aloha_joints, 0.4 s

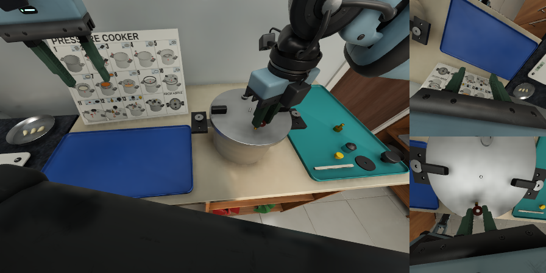R joints 132 28 -86 108 -72 96 47, 426 -82 185, 1 0 -100, 57 -82 1, 21. L joints 143 59 -84 112 116 -112 -94, 397 297 271, 0 0 -100, -46 89 0, 56. Torso joints 423. Base. Camera 178 13 423, 59 11 -80, 18 -98 0
[2.504, 1.034, -1.468, 1.957, 2.032, -1.954, -1.640, 0.51, 2.306, 0.482, -1.502, 1.889, -1.263, 1.678, 0.829, 0.19, 0.423, 0.000, 0.000, 0.000]

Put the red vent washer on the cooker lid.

[2.504, 1.034, -1.468, 1.957, 2.032, -1.954, -1.640, 0.51, 2.274, 0.472, -1.522, 1.891, -1.302, 1.649, 0.832, 0.00, 0.423, 0.000, 0.000, 0.000]
